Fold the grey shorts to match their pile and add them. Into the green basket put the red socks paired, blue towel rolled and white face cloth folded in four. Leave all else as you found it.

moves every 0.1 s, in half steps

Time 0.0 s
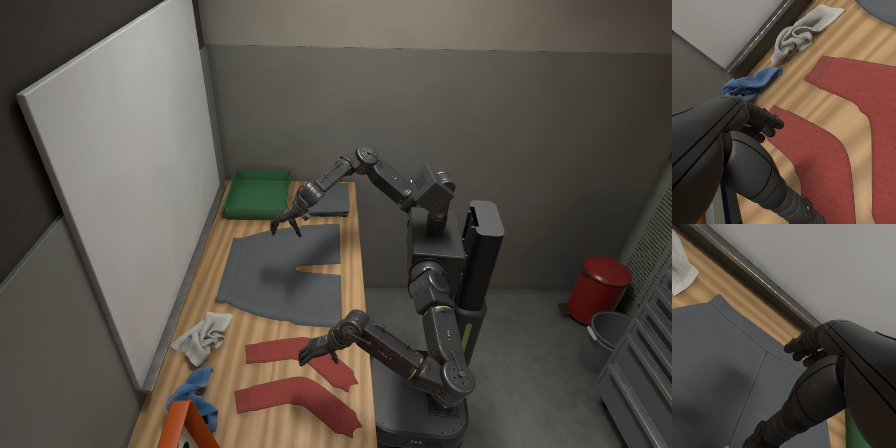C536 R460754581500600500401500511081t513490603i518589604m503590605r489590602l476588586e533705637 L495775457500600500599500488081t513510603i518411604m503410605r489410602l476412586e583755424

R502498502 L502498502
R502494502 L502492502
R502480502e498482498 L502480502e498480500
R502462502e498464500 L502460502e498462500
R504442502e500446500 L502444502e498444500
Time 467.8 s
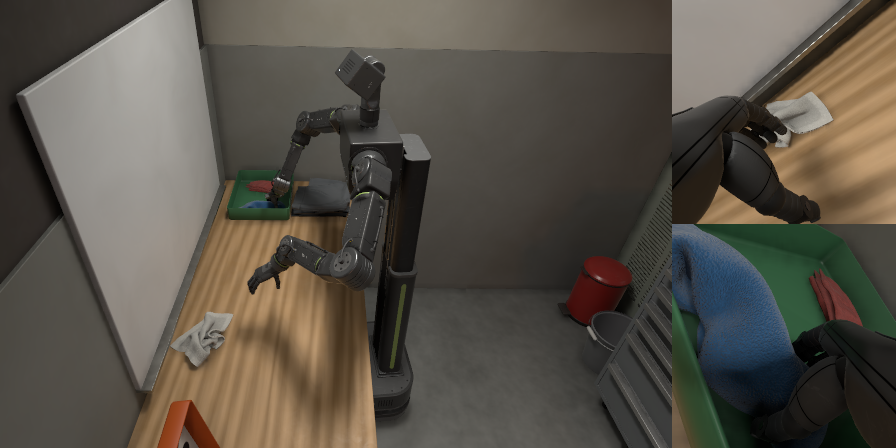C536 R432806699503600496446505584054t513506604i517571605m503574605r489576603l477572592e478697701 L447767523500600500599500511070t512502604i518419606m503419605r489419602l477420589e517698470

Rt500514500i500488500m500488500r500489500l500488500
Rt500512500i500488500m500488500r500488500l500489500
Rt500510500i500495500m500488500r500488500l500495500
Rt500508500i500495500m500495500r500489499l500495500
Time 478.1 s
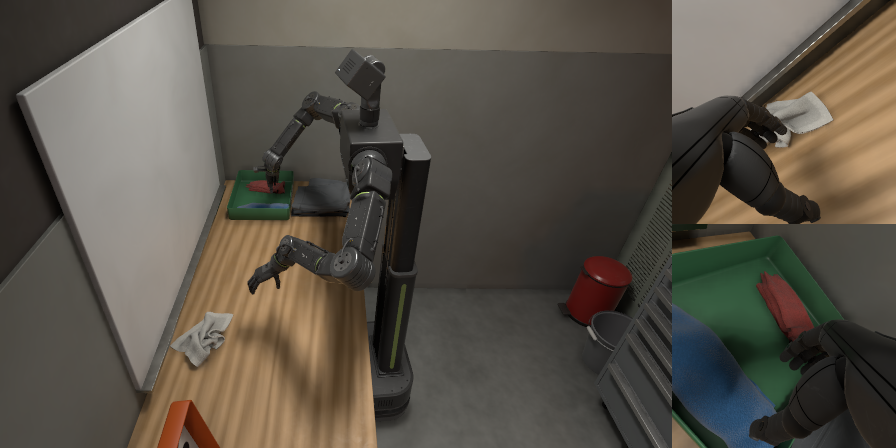C536 R430776698503599486476514596062t513502605i517576606m503576605r489577602l478576591e484680710 L447767523500600500599500511070t512502604i518419606m503419605r489419602l477420589e517697470

R486478495
hold
R500496500
hold
hold
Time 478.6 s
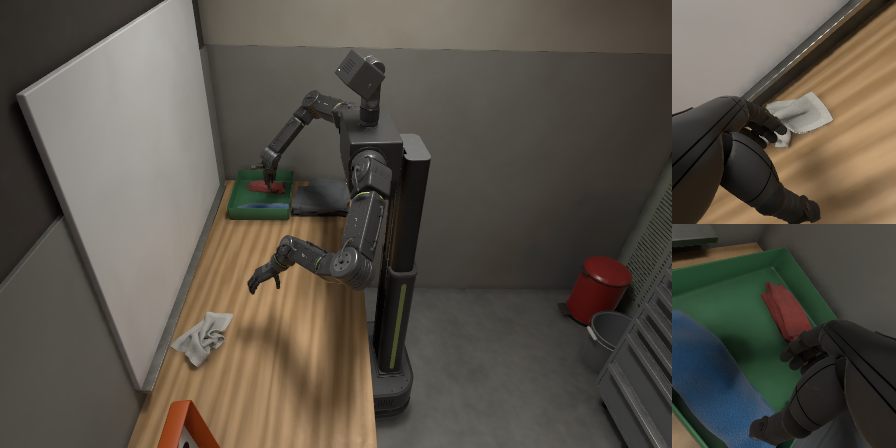C536 R428773697504599486473514595062t513502605i517576606m503576605r489577602l478576591e484679711 L447767523500600500599500511070t512502604i518419606m503419605r489419602l477420589e517697470

R500498504500492500500t500494500i500506500m500506500r500506500l499506498
R498500508502486500500t500489499i500509500m500512500r500508500l499510495
R496500512502476502500t500489499i500508500m500512500r500511500
R493504516504470502500i500507499r500508500l500506497
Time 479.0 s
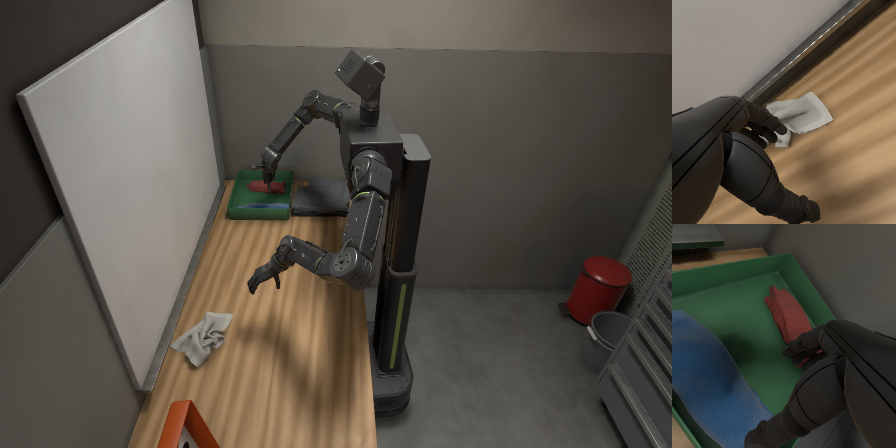C536 R427773698505599487467514593081t513492604i517585605m503587606r489585602l477582589e485679711 L447767523500600500599500511070t512502604i518419606m503419605r489419602l477420589e517697470

R493506518502464502500l499506497
R493508520504464502500
R493510520502462504500
R493512518504464504500
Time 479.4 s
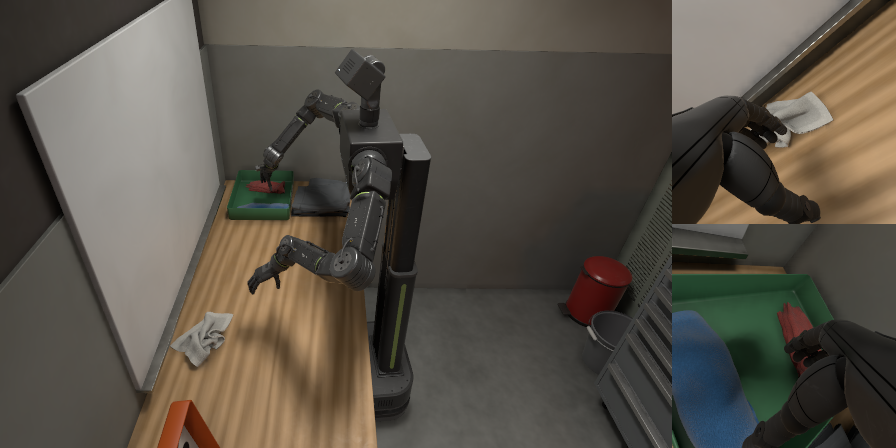C536 R426774701506599490448512585081t513490603i518589604m503589605r489590602l476588586e487679712 L447767523500600500599500511070t512502604i518419606m503419605r489419602l477420589e517697470

R493514518502464504500
R491514516504464502500
R491516516502462502500
R493518516504462502500e500498500
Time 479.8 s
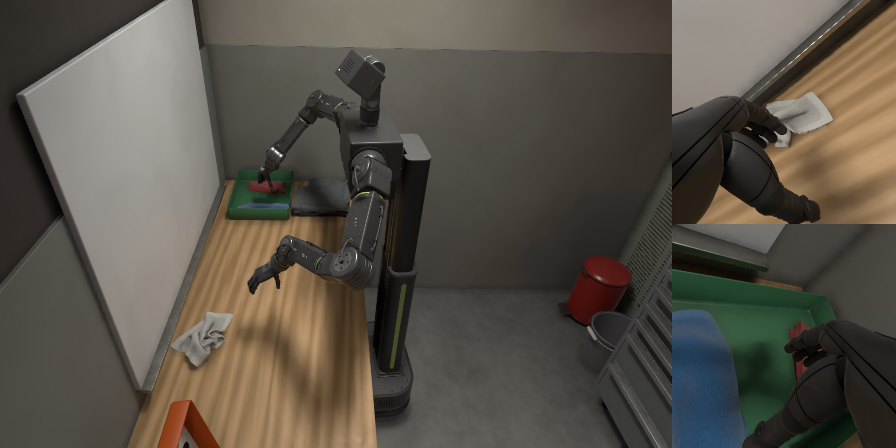C536 R424777704506600493431509572081t513490603i518589604m503589605r489590602l476588586e489680713 L447767523500600500599500511070t512502604i518419606m503419605r489419602l477420589e517697470

R495520516502464504500
R493520516504464504500
R493522516502464504500
R493522514504464502500
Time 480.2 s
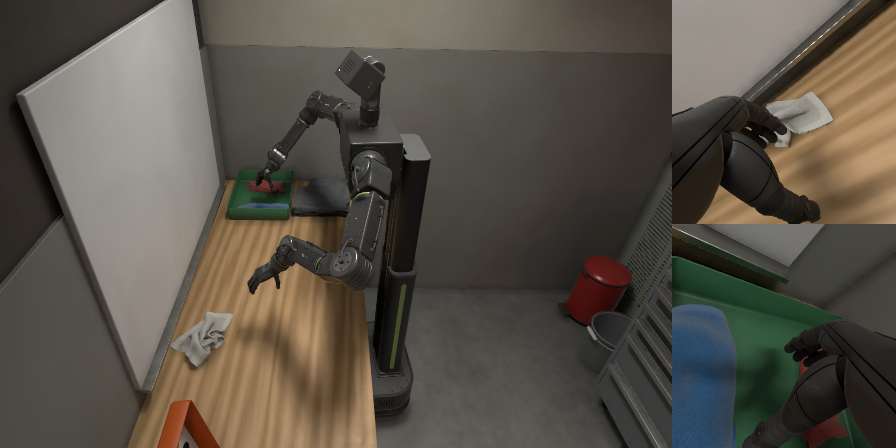C536 R422781707506600496417507555081t513490603i518589604m503589605r489590602l476588586e488680713 L447767523500600500599500511070t512502604i518419606m503419605r489419602l477420589e517698470

R493524514502464504500
R493524514502464504500
R493528514502464506500
R491532514502462506500
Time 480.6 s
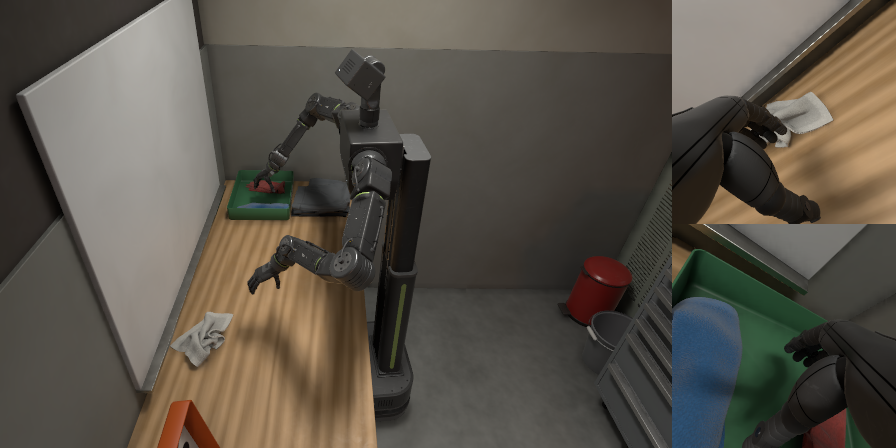C536 R421786710504600498407505536081t513490603i518589604m503589605r489590602l476588586e488683712 L447767523500600500599500511070t512502604i518419606m503419605r489419602l477420589e517698470

R491536514502462506500
R493540514502464506500
R496546508502466504500
R500552506502468504500
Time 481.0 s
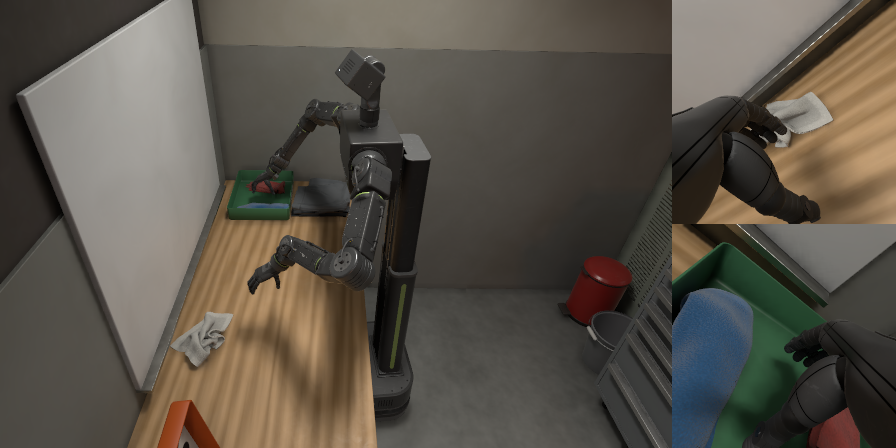C536 R419792712502600500401502515081t513490603i518589604m503589605r489590602l476588586e487689710 L447767523500600500599500511070t512502604i518419606m503419605r489419602l477420589e517698470

R502556502500478504500
R504556502
R504550502
R504540500
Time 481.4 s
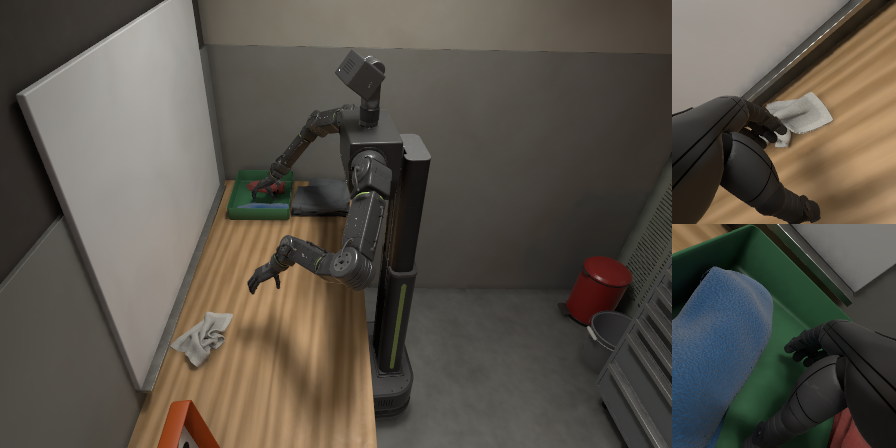C536 R419802713500600500400500505081t513490603i518589604m503589605r489590602l476588586e488700706 L447767523500600500599500511070t512502604i518419606m503419605r489419602l477420589e517698470

R502526498502500500500
R502512498
hold
R502498500
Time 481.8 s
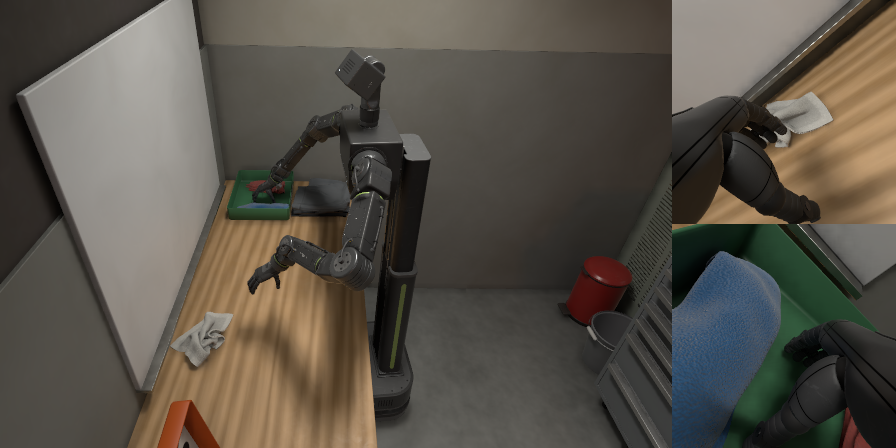C536 R419805713500600500400500505081t513490603i518589604m503589605r489590602l476588586e488704704 L447767523500600500599500511070t512502604i518419606m503419605r489419602l477420589e517698470

hold
hold
hold
hold
hold
R500498498
hold
hold
R502498500
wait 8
R502498494
R502498490
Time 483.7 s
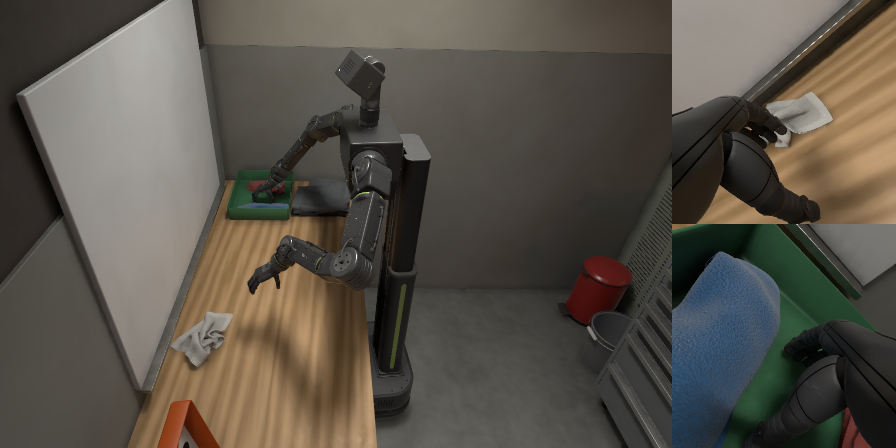C536 R419805713500600500400500505081t513490603i518589604m503589605r489590602l476588586e488704704 L447767523500600500599500511070t512502604i518419606m503419605r489419602l477420589e517698470

R503498484
R503498478
R503498476
R503498476
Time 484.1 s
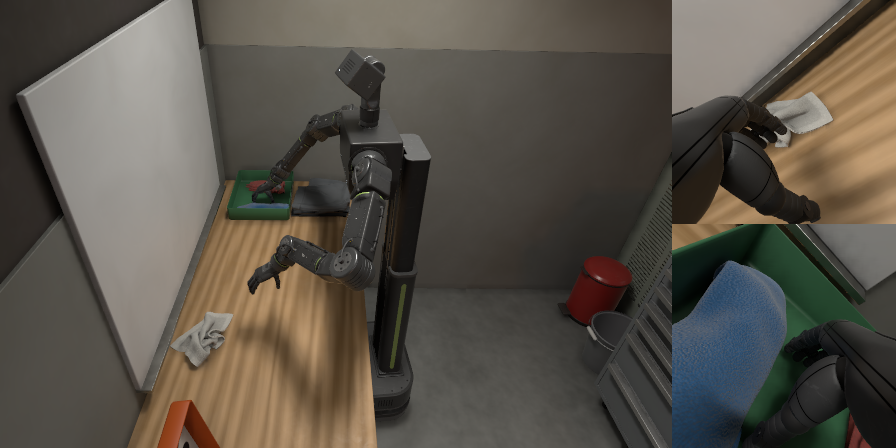C536 R419805709500600500400500505081t513490603i518589604m503589605r489590602l476588586e488703704 L447767523500600500599500511070t512502604i518419606m503419605r489419602l477420589e517698470

R505498476
R505498474
R503498474
R503500474
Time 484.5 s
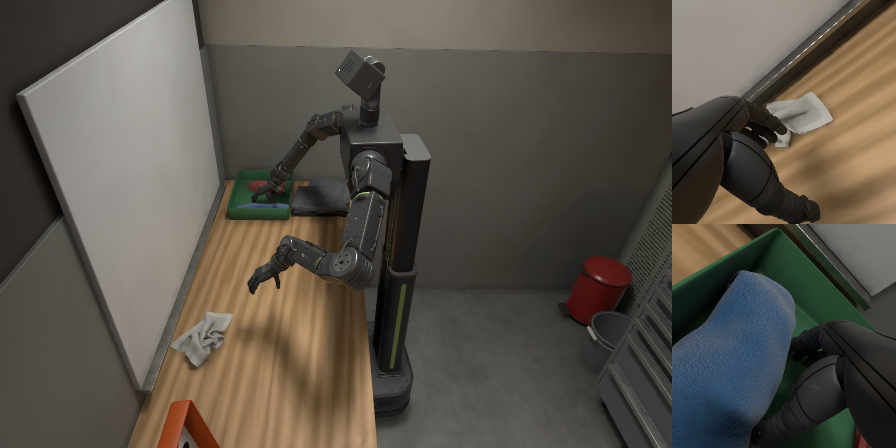C536 R419805705500600501400500505081t513490603i517589604m503589605r489590602l476588586e488702704 L447767523500600500599500511070t512502604i518419606m503419605r489419602l477420589e517698470

R501500476
R503498478
R503498482498500502500
R503498486
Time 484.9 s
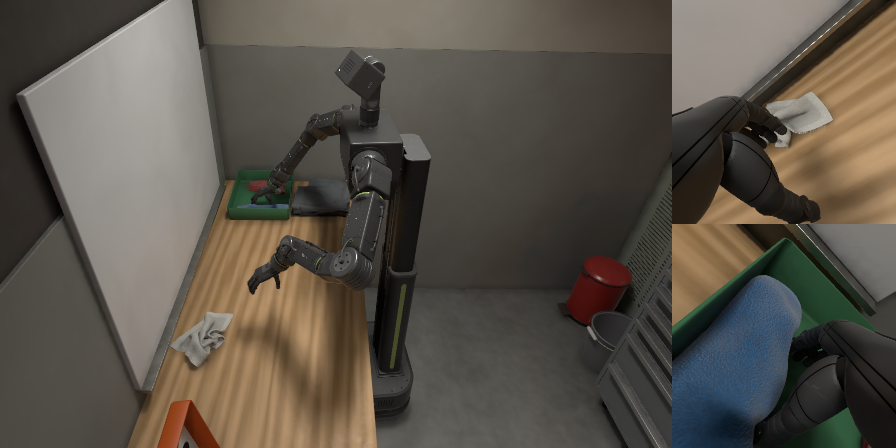C536 R419805702500600500400500505081t513490603i517589604m503589605r489590602l476588586e488702704 L447767523500600500599500511070t512502604i518419606m503419605r489419602l477420589e517698470

hold
hold
hold
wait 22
R502498494
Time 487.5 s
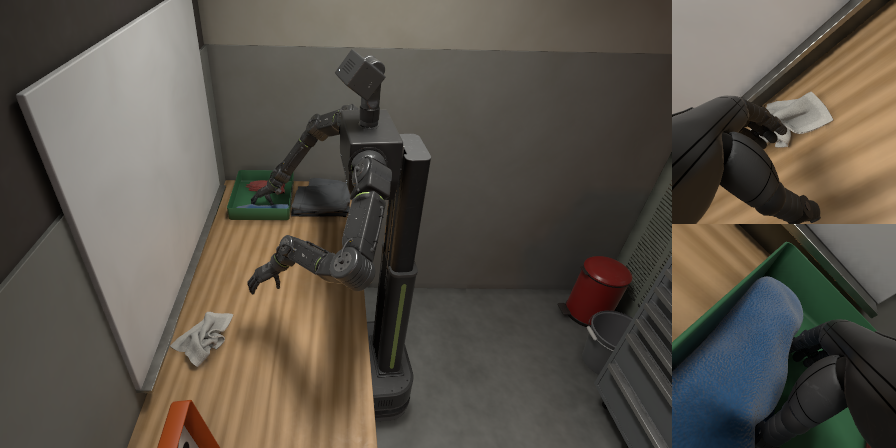C536 R419805701500600500400500505081t513490603i517589604m503589605r489590602l476588586e488703704 L447767523500600500599500511070t512502604i518419606m503419605r489419602l477420589e517698470

R502498490
R502500488
R502500488500500498500
R503500486
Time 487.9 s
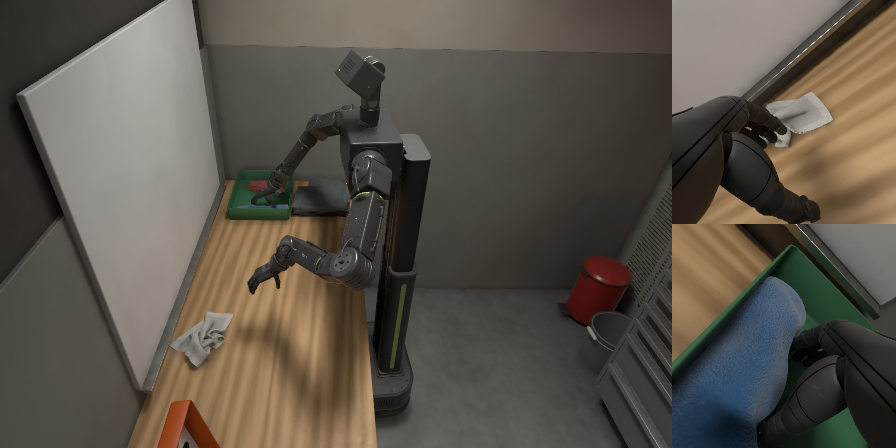C536 R420805699500600500400500505081t513490603i517589604m503589605r489590602l476588586e488703704 L447767523500600500599500511070t512502604i518419606m503419605r489419602l477420589e517698470

R500498488
Ri501500500
R502498496
hold
hold
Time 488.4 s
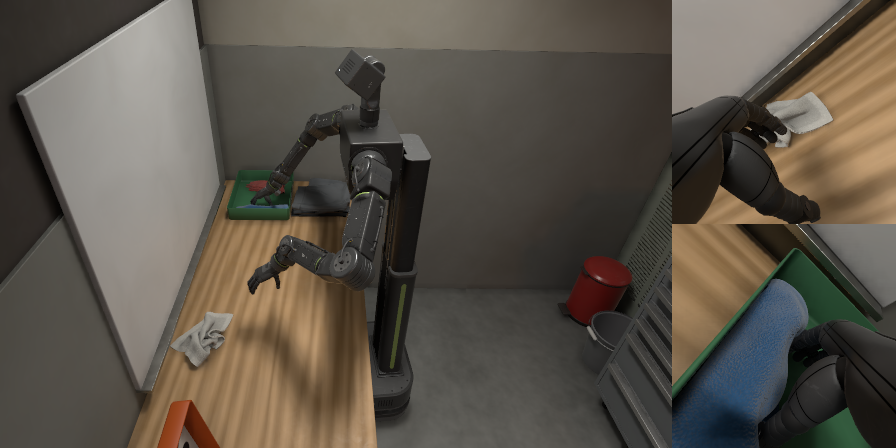C536 R419805698501600500400501505081t513490603i518589604m503589605r489590602l476588586e487702704 L447767523500600500599500511070t512502604i518419606m503419605r489419602l477420589e517698470

hold
R501498516i500499500
R503496536502502502500i500497501
R502490550
R502480552i500501500
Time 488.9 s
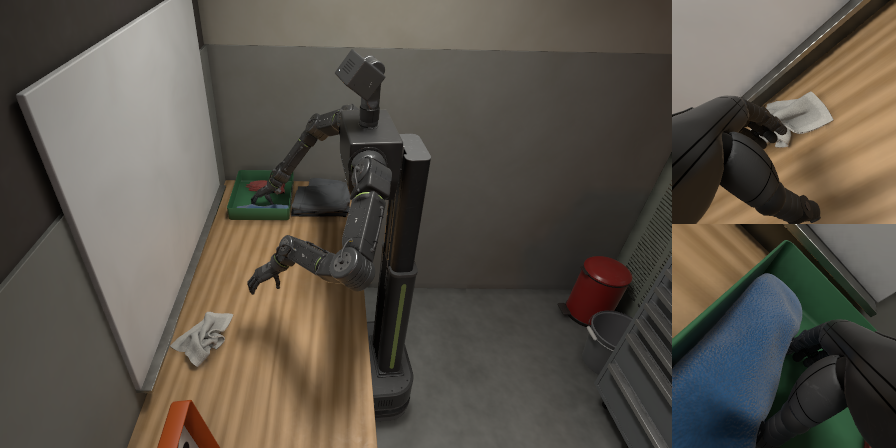C536 R419805702500600500400500506081t513490603i518587605m503589605r489590602l476588586e488702705 L447767523500600500599500511070t512502604i518419606m503419605r489419602l477420589e517698470

R502458544
R505438530
R507422518
R512416508e509418534
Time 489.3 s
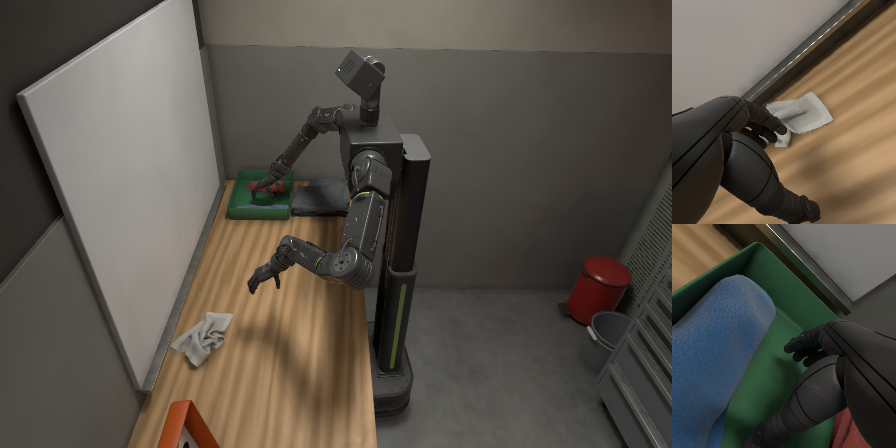C536 R419796709499600501400499506081t513490603i518589604m503589605r489590602l476588586e489694709 L447767523500600500599500511070t512502604i518419606m503419605r489419602l477420589e517698470

R516416501e511418530
R522420495
R528424491
R531426487500502500500
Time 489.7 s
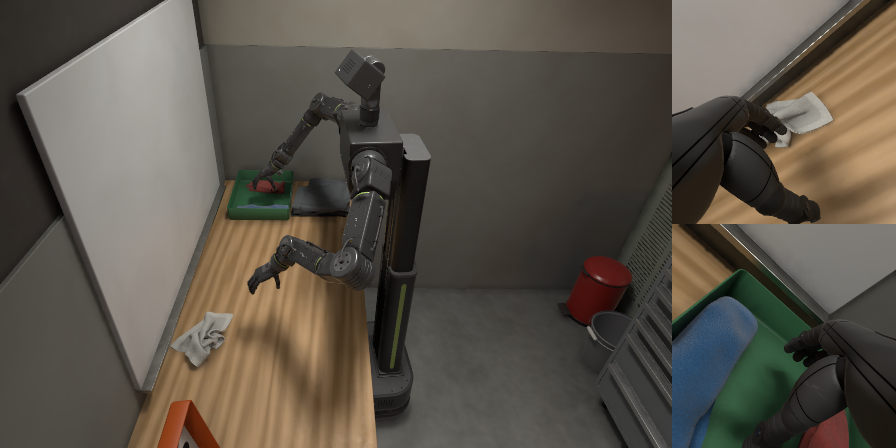C536 R422782708499600501400499506081t513490603i518589604m503589605r489590602l476588586e493681714 L447767523500600500599500511070t512502604i518419606m503419605r489419602l477420589e517697470

R533432481
R533438477
R531450479
R525462483498500498500
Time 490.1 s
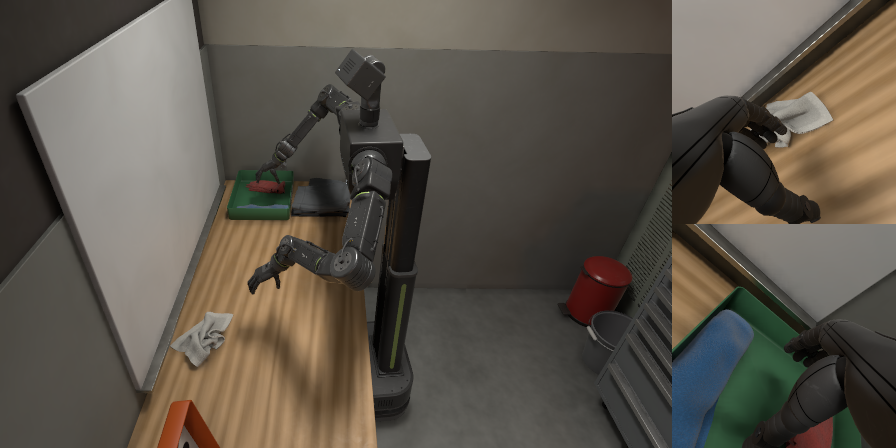C536 R427772705499600501400499507081t513490603i518589604m503589605r489590602l476588586e501675718 L447767523500600500599500511070t512502604i518419606m503419605r489419602l477420589e517697470

R514478489
hold
hold
hold
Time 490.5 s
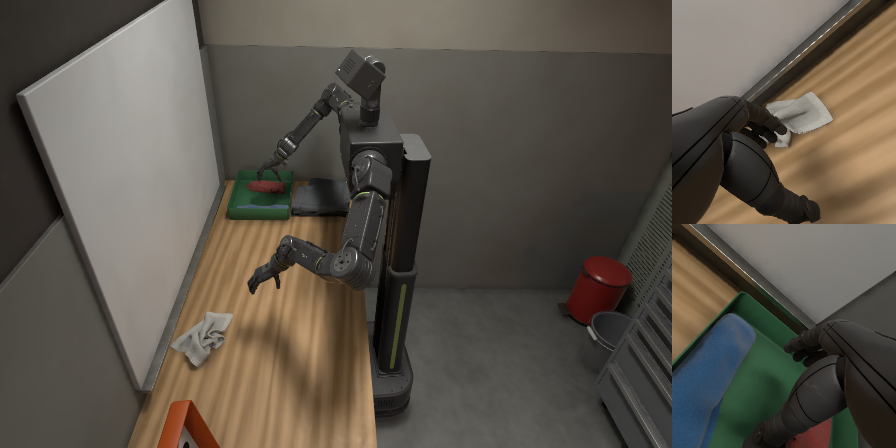C536 R429769704500600500400500507081t513490603i518589604m503589605r489590602l476588586e504674719 L447767523500600500599500511070t512502604i518419606m503419605r489419602l477420589e517698470

hold
hold
B499503499
B498512497
B496526494
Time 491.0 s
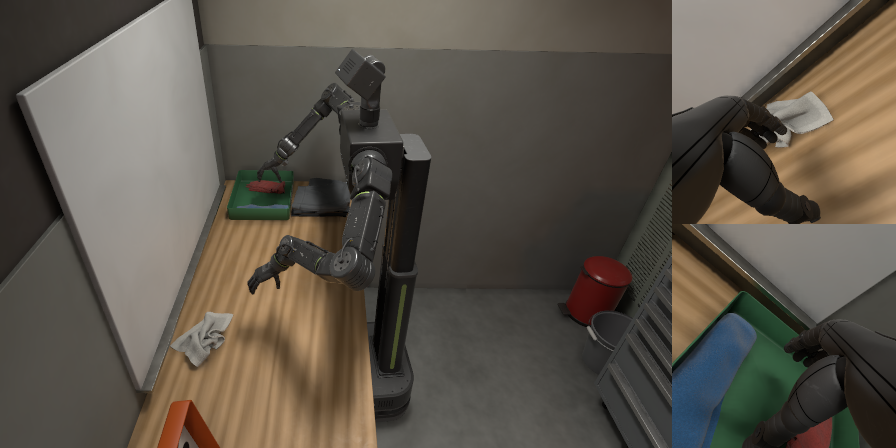C536 R430770704500600500400500508081t513490603i518589604m503589605r489590602l476588586e505674717 L447767523500600500599500510070t512502604i518419606m503419605r489419602l477420589e517697468

B493539491
B491550488
R506492488 B490558486
B490562485
